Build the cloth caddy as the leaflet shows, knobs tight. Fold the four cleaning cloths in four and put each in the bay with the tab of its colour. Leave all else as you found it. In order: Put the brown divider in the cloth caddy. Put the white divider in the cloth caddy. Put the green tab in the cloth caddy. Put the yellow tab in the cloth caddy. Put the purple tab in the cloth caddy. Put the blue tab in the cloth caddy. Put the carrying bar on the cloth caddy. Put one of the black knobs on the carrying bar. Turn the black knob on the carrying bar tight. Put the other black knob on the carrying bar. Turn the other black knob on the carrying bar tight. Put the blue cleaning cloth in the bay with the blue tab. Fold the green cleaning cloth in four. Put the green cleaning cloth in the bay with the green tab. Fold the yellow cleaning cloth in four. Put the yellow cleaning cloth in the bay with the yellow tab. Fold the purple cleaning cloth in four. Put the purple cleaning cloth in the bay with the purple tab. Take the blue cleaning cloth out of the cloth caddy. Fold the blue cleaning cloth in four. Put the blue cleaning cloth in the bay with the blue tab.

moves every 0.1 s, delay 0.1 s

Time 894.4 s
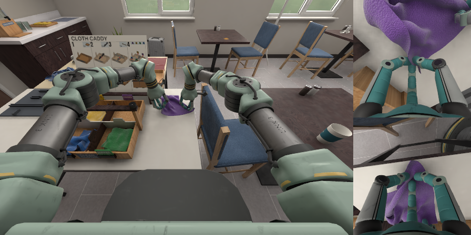C548 R518633390500600500439500421003t500488644i507505643m494505643e552560328 L478625385521598500598479501000t500509644i505495643m494496643e428555325 E500548

R501498497t500512494i485491490m515491490
Rt500514493i485490489m516490489
Rt500515492i483489487m517489487
Rt500516492
Rm518488486
Ri483488487
Rt500516491i482488486
hold
hold
R500499496
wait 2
R501498497
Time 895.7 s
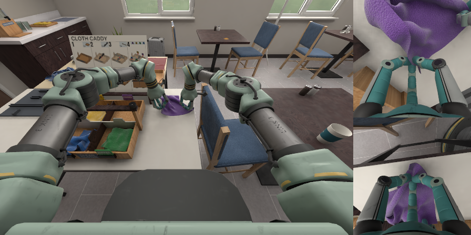C548 R518633389500600500439500421000t500490644i505505643m495505643e552560328 L478625385521598500598479501000t500509644i505495643m494496643e428555325 E500548

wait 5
R502498497
hold
hold
hold
hold
R501496496500501500500 L500497498
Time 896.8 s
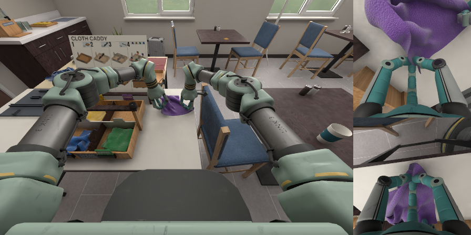C548 R519632389500600500439500421000t500490644i505505643m495505643e553560328 L478625385521598500598479501000t500509644i505495643m494496643e428555325 E500548

R501494496 L500495498
R502490495500503500500 L500492497500500501500
R502488495500504500500 L501490497
R503486494500506500500 L501488496
R503484494500506500500 L501486496500500501500
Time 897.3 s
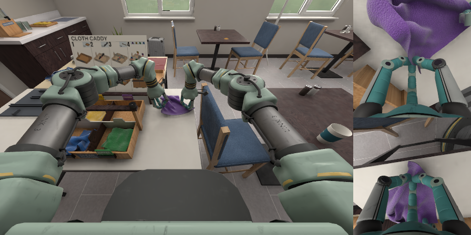C548 R519630389500600500436500423000t500490644i505505643m495505643e555558328 L478623384520598500598480501000t500509644i505495643m494496643e428553325 E500548

R504483494500506500500 L500485495
R504482494500506500500 L500485495500500502500
R503483494500506500500 L500484496
R503483494500506500500 L500484496
R504482494500507500500 L500484495500500502500
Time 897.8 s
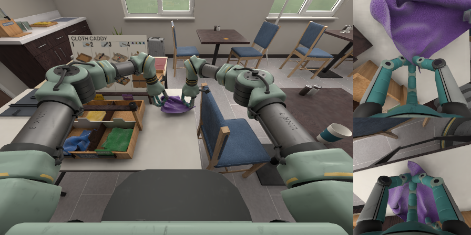C548 R520624387500600500430500428000t500490644i505505643m495505643e558554328 L478618383519598500598481501000t500509644i505495643m494496643e427549325 E500548

R504482494500507500500 L500484494
R503482494500507500500 L500482494
R503482494500506500500 L500481494
R503480493500507500500 L500480493500500501500
R504479492500507500500 L499479493
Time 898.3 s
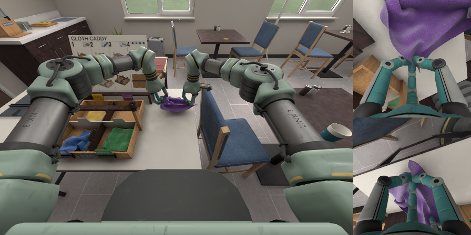C548 R521617386500600500424500435000t500490644i505505643m495505643e561549328 L478612382517599500599483501000t500509644i505495643m494496643e426545325 E500548

R503478491500508500500 L499479493
R504477490500508500500 L500479492500500501500
R504477490500509500500 L500479492
R504476490500509500500 L500479492500500501500
R503476490500509500500 L500479493
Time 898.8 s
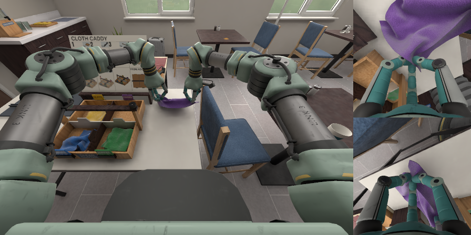C548 R522609383500600500418500443000t500490644i505505643m495505643e566544327 L478604380516599500599484501000t500509644i505495643m494496643e425540324 E500548

R503476490500508500500 L499478493500500501500
R504476490500508500500 L499479493500500501500
R504476490500508500500 L499479492
R503476490500509500500 L500479492500500501500
R503476490500509500500 L500479492500500501500
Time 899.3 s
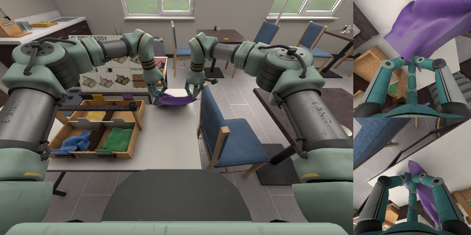C548 R523601380500600500412500453000t500490644i505505643m495505643e569538326 L477597377515599500599485501000t500509644i505495643m494496643e424535322 E500548

R503477490500509500500 L499478492
R504476490500508500500 L499479492500500501500
R503477490500508500500 L499479492
R503476490499507500500 L499479492500500502500i482512486
R502476490500507500500 L499479492
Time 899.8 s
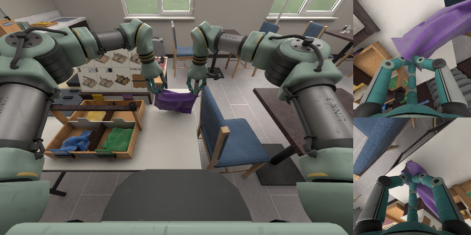C548 R524593377500600500408500462000t500490644i505505643m495505643e572534324 L477590375514599500599486501000t500509644i505495643m494496643e423531321 E500548

R502476490500507500500 L499479491
R502476490500507500500 L500479491t500483490
R502477490500506500500 L500479491500500501500
R501477489500506500500 L500479492
R501477490500506500500 L499479492
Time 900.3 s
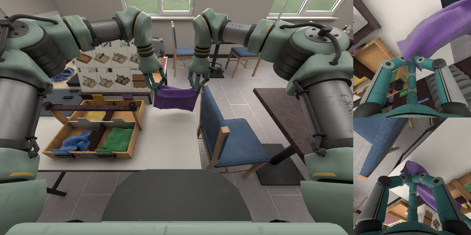C548 R525584374500600500404500470000t500490644i505505643m495505643e574528322 L477582372512599500599488501000t500509644i504496643m494496643e423525319 E500548

R501477490500507499500e499491497 L499480492500500501500
R502477490500507499500 L499480492
R502477490500506499500 L499481492500500502500
R502479490500506500500 L499482492
R502482492500505500500 L499484493m519511485
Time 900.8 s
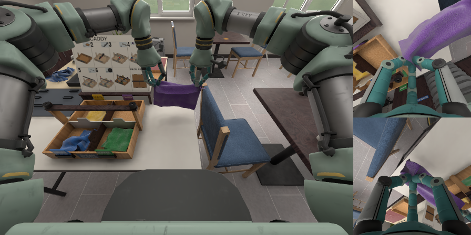C549 R524573367501600500403501477000t500490644i505505643m495505643e574520318 L476572366511599500599489502000t500509644i504496643m494496643e422517313 E500548

R502485493 L500488494
L500492496
R501494497
hold
hold
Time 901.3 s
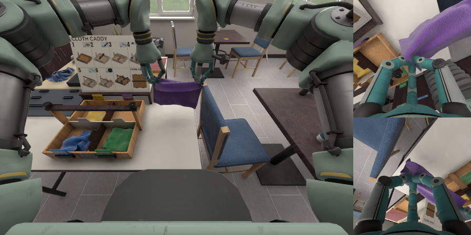C549 R524569366500600500402500480000t500490644i505505643m495505643e575517317 L476568365510599500599490502000t500510644i504496643m494496643e422515312 E500548

hold
hold
hold
hold
L499499499
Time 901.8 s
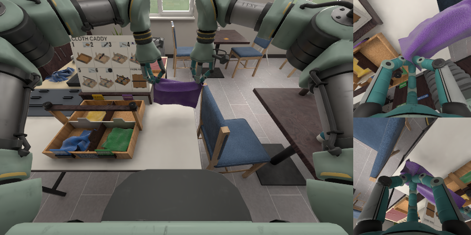C549 R524568365500600500402500480000t500490644i505505643m495505643e574517316 L476568365510599500599490502000t500510644i504496643m494496643e422514312 E500548

hold
hold
hold
hold
hold
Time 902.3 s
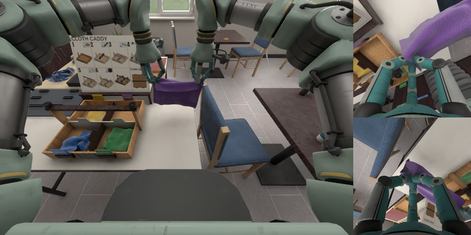C549 R524568365500600500402500480000t500490644i505505643m495505643e574517316 L476568365511599500599489502000t500510644i504496643m494496643e422514312 E500548

hold
hold
R501502498500501500500 L499502498
R501505498 L499505497
R501510497 L498509497500500501500
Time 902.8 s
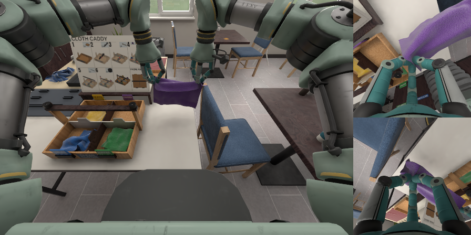C549 R524569365500600500402500481000t500490644i505505643m495505643e575518317 L476569365510599500599490502000t500510644i504496643m494496643e422515312 E500548

R501513497500501500500 L498513496
R501517496500502500500 L498516496500500502500
R501519496 L498519495500500502500
R500520495500502500500 L497520495500500503500
R501520494500502500500 L497521494
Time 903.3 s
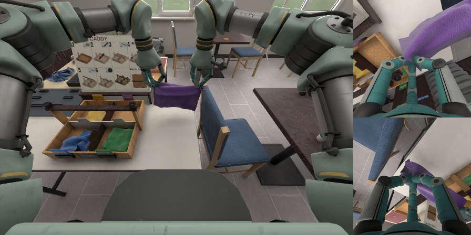C549 R524575364500600500401500483000t500490644i505505643m495505643e577521318 L475575364509600500600491502000t500510644i504496643m494496643e421517313 E500548

R501520491 L497520492
R501519489 L498519489
R501517487 L498517487
R501517485m518487485 L498516485
R502516484 L498516484
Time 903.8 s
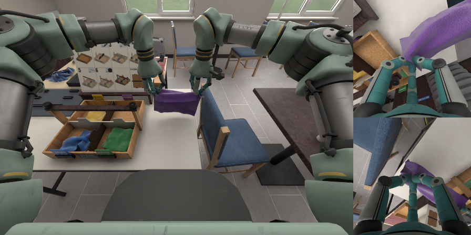C549 R524581361500600500401500484000t500490644i505505643m495505643e579525318 L475581361507600500600493502000t500510644i504496643m494496643e419520313 E500548

R502516484 L499516483
R502516484 L499516483
R501516484 L499516483
R501516483 L499516483
R501516483 L498516483
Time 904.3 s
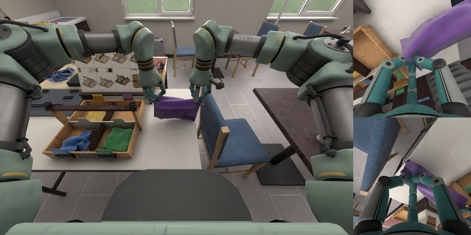C549 R524588355500600500401500484000t500490644i505505643m495506643e584530318 L475588355508600500600492502000t500510645i504496643m494496643e414524313 E500548

R501516483 L498516483
R502516483 L499516483
R502516484 L499516483
R502516483 L499516483
R501516483 L499516483
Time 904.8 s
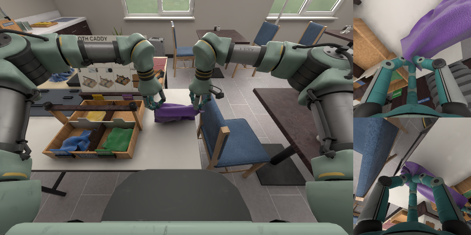C549 R524594350500600500401500484000t500490644i505505643m495506643e587534318 L475594349508600500600492502000t500510645i504496643m494496643e411527312 E500548

R501515483 L498516483
R501515483 L498516482
R502516483 L498516482
R502516483 L499515483
R502516483 L499515483
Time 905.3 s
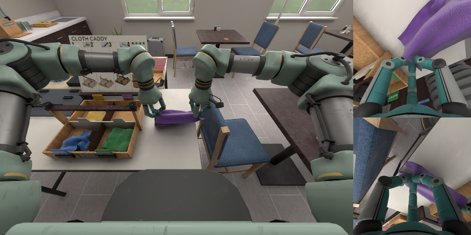C549 R524600344500600500401500484000t500490644i505505643m495506643e589538318 L475600343508600500600492502000t500510645i504496643m494497643e408530312 E500548

R501515483 L499515483
R501515482 L499516482500500501500
R501515482500501499500 L498516482
R501515482 L499516482
R502516482 L499515482500500501500
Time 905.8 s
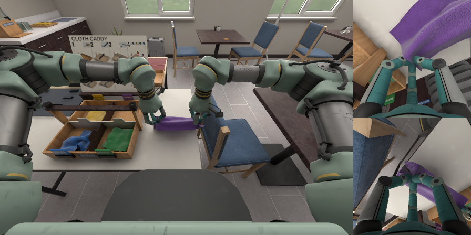C549 R524606338500600500401500484000t500490644i505505643m495506643e591542317 L475606337507600500600493502000t500510645i504496643m494497643e407534312 E500548

R502515483500501500500 L499515482
R502515482500502500500 L499515482
R501515482 L498515482500500502500
R501515482500502500500 L499515482
R501515482 L499515482
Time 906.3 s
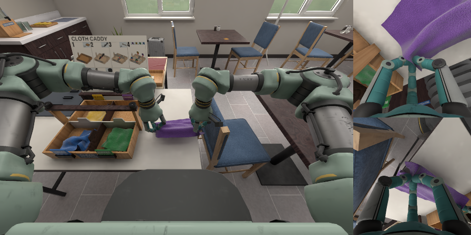C549 R524611332500600500401500486000t500490644i505505643m495506643e592545317 L476611332506600501600494501000t500510645i504496643m494497643e406536312 E500548

R502516482499502499500 L499515482
R502515482 L499515482499500502500
R502515482500502499500 L498515482
R501514481500502500500 L499514481
R502513481 L499513480
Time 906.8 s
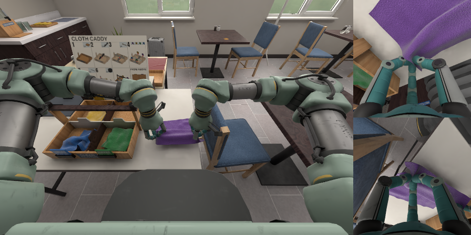C549 R524617326500600500401500488000t500490644i505505643m495506643e593550317 L476617326505600500600495501000t500510645i504496643m494497643e406539313 E500548

R502512480 L499512479500499501500
R502511479 L499511479
R501510478 L498510479
R501509478 L498510478
R501509478 L498509478
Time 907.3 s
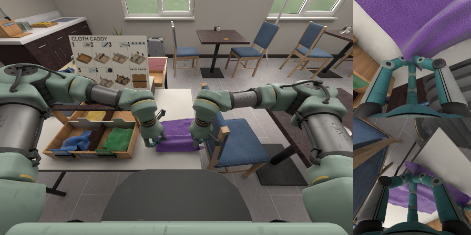C549 R524621319500600500401500489000t500490644i505505643m495506643e594554317 L476621318504600501600496502000t500510645i504496643m494497643e406543314 E500548

R501509478 L498509477
R502509479 L499508478
R502508479 L499508479
R502507480 L499507480
R502506483 L498506483
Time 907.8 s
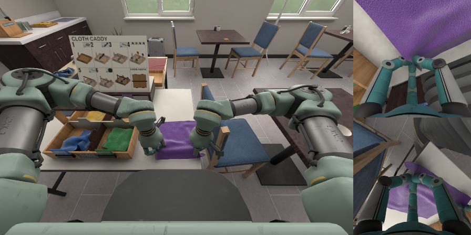C549 R525625312500600500401500489000t500490644i505505643m495506643e594558316 L476625311504600500600496502000t500510645i504496643m494497643e407546314 E500548

R501505486 L498505486
hold
hold
hold
hold
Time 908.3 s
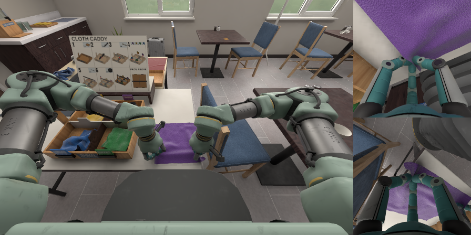C549 R524626309500600500401500489000t500490644i505505643m495506643e594559317 L476626308504600500600496502000t500510645i504496643m494497643e407547314 E500548

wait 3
Lt500485491i485511488m517510487
R502500497 L498500497t500488494i488509492m514508491
Rm518487486 Lt500489494i490508493m512507492
Rt500511494i487491491m513490491 L497501497t500493496i494505496m507504495
R501500497t500500499i500498499m499498499 L497501497t500500499i503500500m498498500
Rt500491502i511504503m489503503 L497500497t500510501i513493503m488492503
Ri511505504m489503503 L497500497t500506501i511494503m491493503
R500500498t500487502i515508504m484507503 L498499497t500513502i514492503m487492503
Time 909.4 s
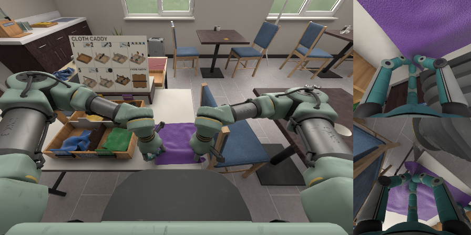C549 R525626308500600500401500489010t500485645i510506644m490507645e594560316 L475626308504600500600496502013t500516646i511493645m488493645e406548314 E500548

R500499498t500495501i507504502m493504502 L498498498t500505501i506497501m495497501
Rt500493500i507504500m493505500 L497497498t500508500i508496500m492496500
R500498498t500497500i503502500m497502500 L497497499t500502500i503498500m497498500
R500497499t500494500i505503500m495503500 Lt500506500i506497500m494497500
L498498499t500503500i504498500
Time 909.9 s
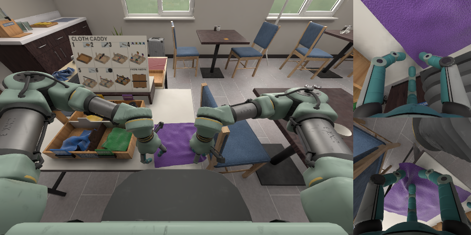C549 R525626308500600500401500489034t500475647i522513647m478513646e594560316 L474626307504600500600496502035t500526647i522487646m478487646e405547314 E500548

R500497499t500495500i504502500m496502500 Lt500504500i504498500m496498500
L498498499
Ri502501500 L499498499t500502500
Rt500499500i502501500m498501500 Lt500502500i502499500m498499500
Lm499499500
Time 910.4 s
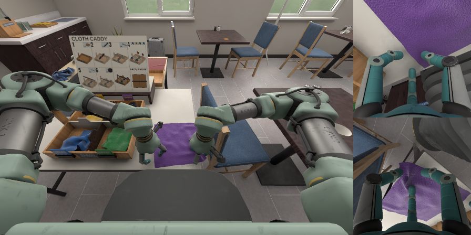C549 R525626308500600500401500489045t500469647i526515647m474515647e594559316 L474626307504600500600496502045t500531647i526485646m474485647e405547313 E500548

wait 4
R499499500
L499499499
R499499501
hold
L500499499
R500499499
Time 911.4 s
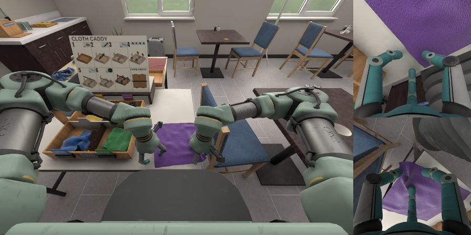C549 R525626308500600500401500489048t500468647i528516647m472516647e593559317 L473626307504600500600496502048t500532647i528484646m473484647e404547313 E500548

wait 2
R500497499t500499500i501501500m499500500 L500497499t500501500m499499500
R500494499t500497500i502502500m498501500 L500494499t500503500i502499500m497498500
R500490499 L500490499
R500486499t500497500i503501500m497502500 L500486499t500503500i503498500m497498500
R500484499t500497500i503501500m497502500 L500484499t500503500i503498500m497499500
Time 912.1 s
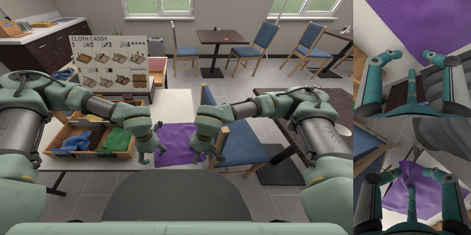C549 R525624308500600500401500489052t500466647i529517647m471517647e594558317 L473624307504600500600496502053t500535647i529483647m470482647e404546313 E500548

R500482499t500497500i503501500m497502500 L501482499t500503500i503498500m497499500
R500483498500496500500t500496500i503502500m497502500 L501483499500496500500t500503500i503498500m497499500
R500484498500491500500i503502500m497502500 L502484499500491501500t500503500i503498500m497498500
R500487498500485500500t500497500 L502487499500485501500
R499488499500481500500t500497500i503502500m497502500 L503488498500481501500t500503500i503498500m497498500
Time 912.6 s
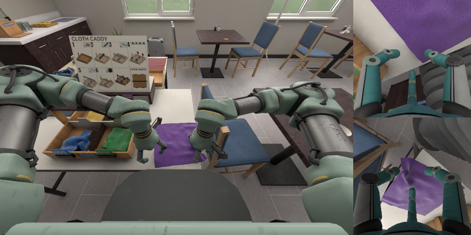C549 R525619308500600500401500486061t500461647i533519647m467519647e594555317 L473619307504600500600496505061t500539647i533481647m466481647e404542312 E500548

R499490498500479500500 L503490498500479501500
R499490498500478500500t500497500i503502500m497502500 L503490498500478501500t500503500i503498500m497498500
R500490498500478500500 L503491498500478501500i502499500m498499500
R500490498500478500500t500497500i503502500m497501500 L503491498500478501500t500503500i503499500m497498500
R500490498500478500500m498501500 L504490498500479501500i502499500m498499500
